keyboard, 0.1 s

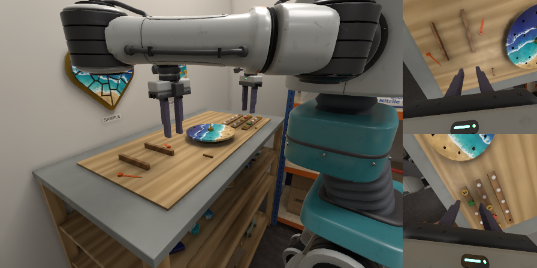R 233 231 973, -1 100 -1, -35 0 94, 59. L -96 213 604, 0 100 0, 68 0 73, 37. Base. Camera 334, -1 35 94, 100 2 0

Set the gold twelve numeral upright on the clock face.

R> d14 f4 w19 x23
